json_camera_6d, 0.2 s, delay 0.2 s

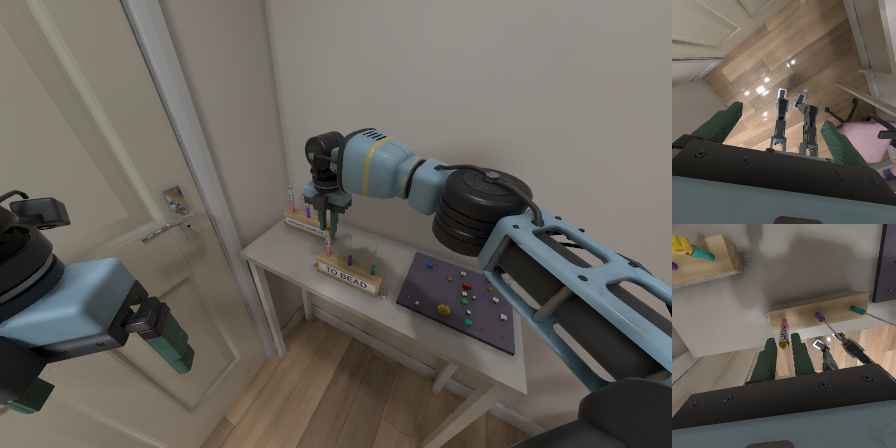R -20 8 607, 0 80 60, 88 28 -37, 21. L -210 142 210, 0 80 60, 97 -15 21, 110. Base. Camera 1336, 0 -80 -60
{"right": {"position": [-0.020, 0.008, 0.607], "rotation": [0.466, -0.531, 0.708, 0.885, 0.280, -0.372], "gripper": 0.021}, "left": {"position": [-0.210, 0.142, 0.210], "rotation": [-0.255, -0.575, 0.777, 0.967, -0.152, 0.205], "gripper": 0.110}, "base": [0.000, 0.000, 0.000]}

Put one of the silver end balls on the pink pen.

{"right": {"position": [-0.019, -0.012, 0.592], "rotation": [0.466, -0.529, 0.709, 0.885, 0.280, -0.372], "gripper": 0.021}, "left": {"position": [-0.210, 0.142, 0.210], "rotation": [-0.255, -0.576, 0.777, 0.967, -0.152, 0.205], "gripper": 0.110}, "base": [0.000, 0.000, 0.000]}
